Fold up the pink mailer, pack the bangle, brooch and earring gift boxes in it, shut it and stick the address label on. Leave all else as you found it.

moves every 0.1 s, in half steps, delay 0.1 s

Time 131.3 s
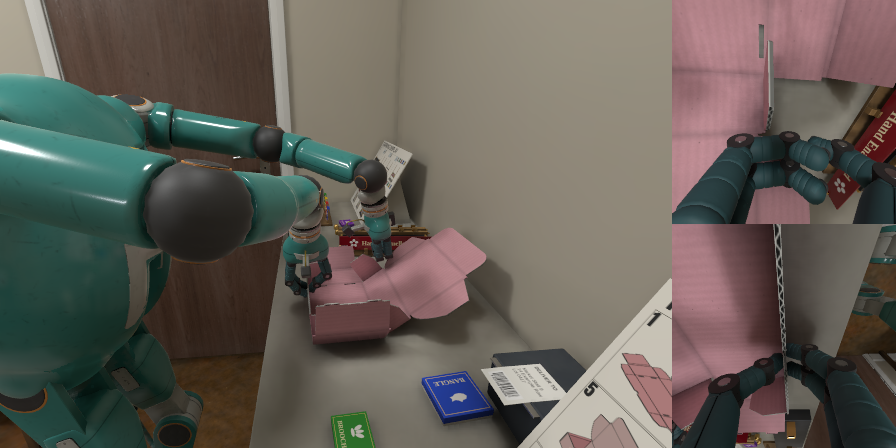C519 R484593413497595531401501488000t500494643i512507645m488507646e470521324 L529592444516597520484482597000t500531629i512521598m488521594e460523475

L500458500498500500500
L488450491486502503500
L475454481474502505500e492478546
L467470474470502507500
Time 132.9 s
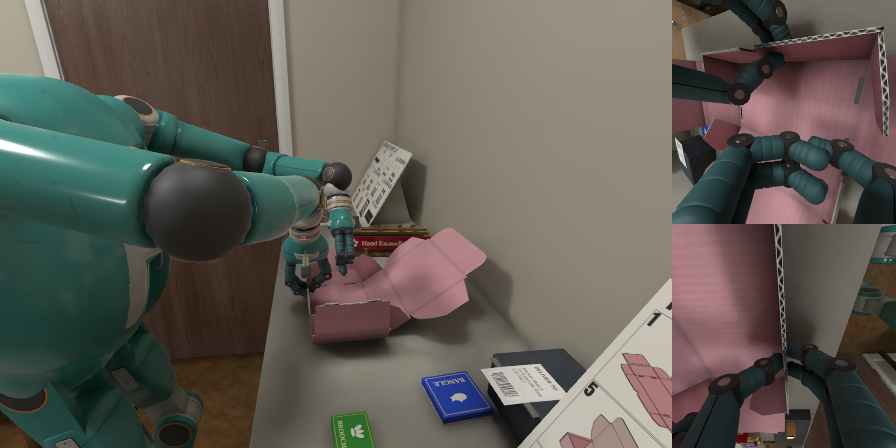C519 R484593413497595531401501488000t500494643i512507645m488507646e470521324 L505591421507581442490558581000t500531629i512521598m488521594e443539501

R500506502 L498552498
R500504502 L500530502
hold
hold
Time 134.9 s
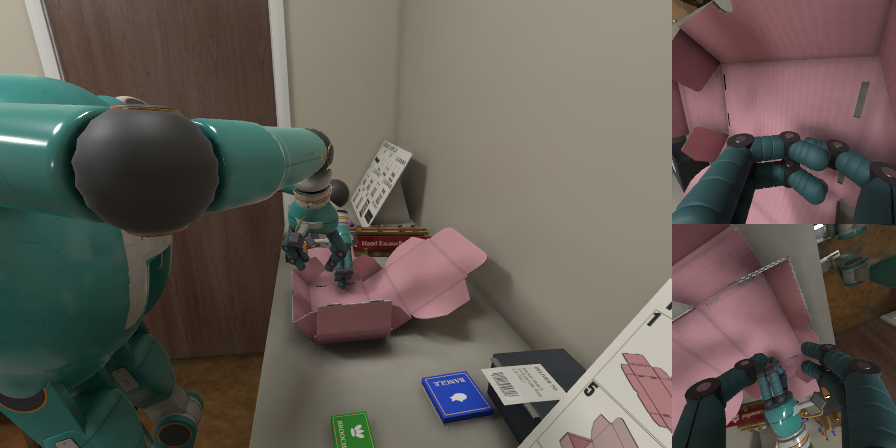C519 R490572400499594534405489529036t500473645i512526646m488526646e468510311 L504598421508580441490559580000t500526626i512521598m488521594e441544501

R523488475502534510500
R525488475502534510500
R523488475502536510500
R523488473502536510500
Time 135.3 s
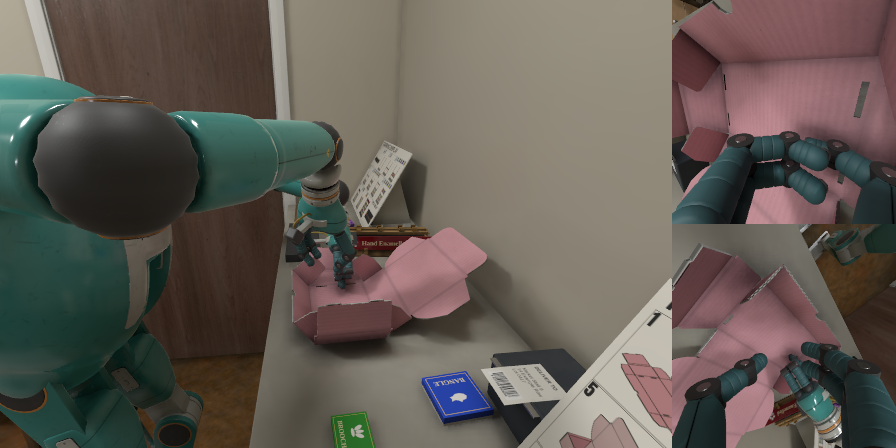C519 R495568395501594535417481553036t500473645i512526646m488526646e466508306 L504598421508580441490559580000t500526626i512521598m488521594e441544501

R523488475502534510500
R523488475502534510500
R523488475502534510500
R523488475502536510500e491484486
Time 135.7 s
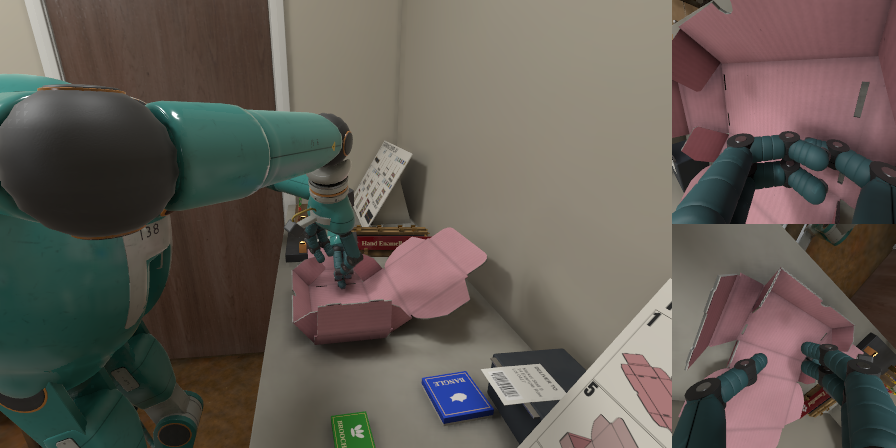C519 R500565389504593536436475572036t500473645i512526646m488526646e464507302 L504598421508580441490560580000t500526626i512521598m488521594e441544501

R523488473502536510500
R523486475504534508500
R523488473504534510500
R524490467506534510500
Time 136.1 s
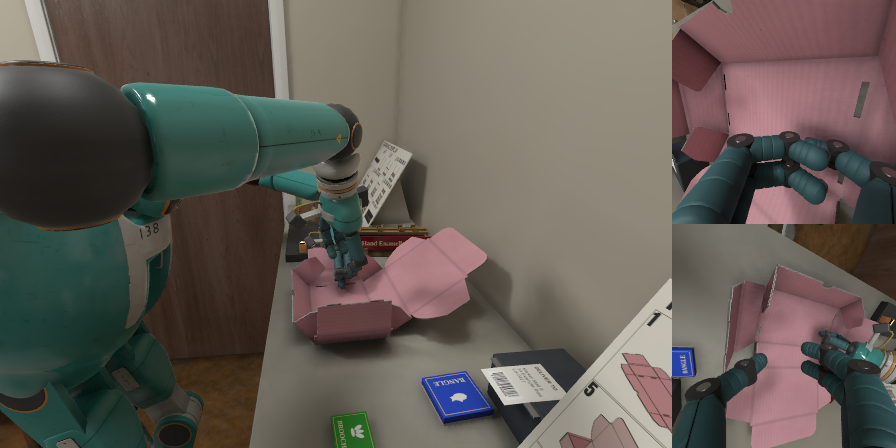C519 R504562383507593536459469586036t500473645i512526646m488526646e462504299 L504598421508580441490560580000t500526626i512521598m488521594e441544500

R524494457510532510500
R523502441517522511500
R520512427527512511500
R516528427534504508500
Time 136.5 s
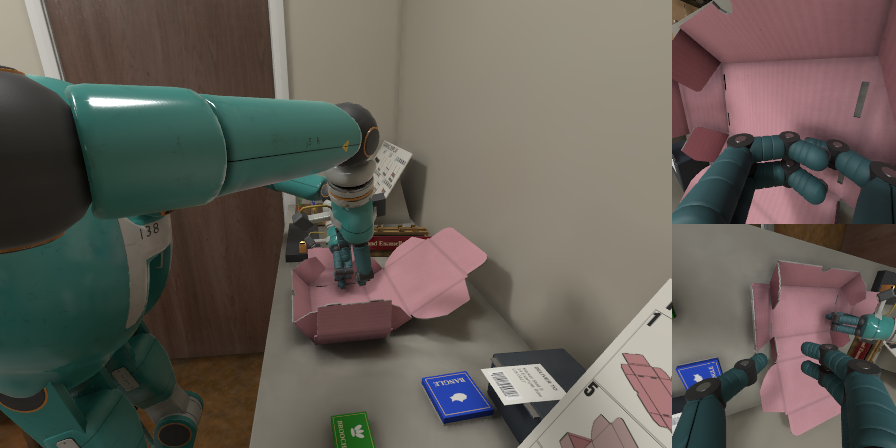C519 R509561373507589544480458588036t500473645i512526646m488526646e457505292 L504598421508580441490560580000t500526626i512521598m488521594e441544500

R511542434536498506500e456540452
R508562454536494504500
R505574474534494504500
R503566488528496503500
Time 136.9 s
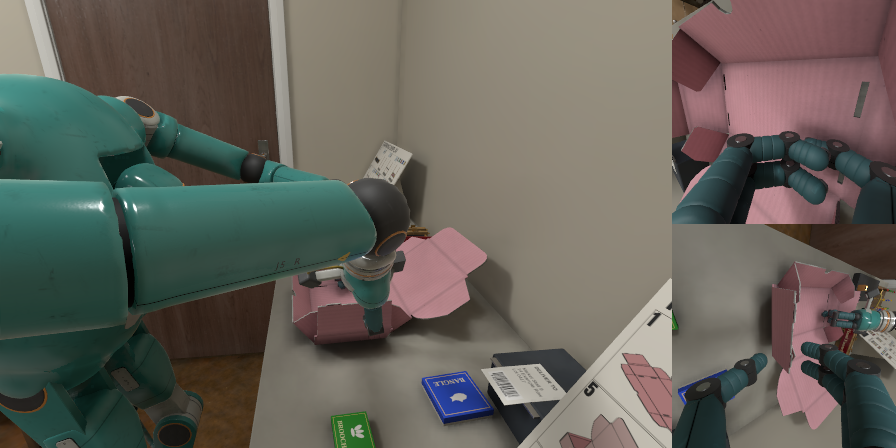C519 R510572361502575566481435574036t500473645i512526646m488526646e448514282 L504598421508580441490559580000t500526626i512521598m488521594e441544501

R504548494520498503500
R504528500 L498522498
R502512500502500500500
R502502500
